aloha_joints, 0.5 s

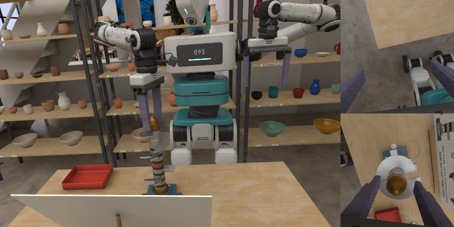R joints 117 24 -115 76 117 -84 153, 536 -150 303, 0 0 -100, 96 -29 0, 66. L joints 138 64 -108 130 -58 97 -115, 300 249 358, 0 0 -100, 0 -100 0, 128. Torso joints 394. Base. Camera 1204 22 587, -92 -16 -35, -14 99 -8
[2.406, 1.111, -1.876, 2.264, -1.010, 1.692, -2.010, 1.00, 2.039, 0.419, -1.999, 1.331, 2.036, -1.474, 2.662, 0.52, 0.394, 0.000, 0.000, 0.000]

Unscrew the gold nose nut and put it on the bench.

[2.405, 1.111, -1.876, 2.264, -1.010, 1.692, -2.010, 1.00, 2.028, 0.423, -2.000, 1.340, 2.027, -1.460, 2.668, 0.23, 0.394, 0.000, 0.000, 0.000]
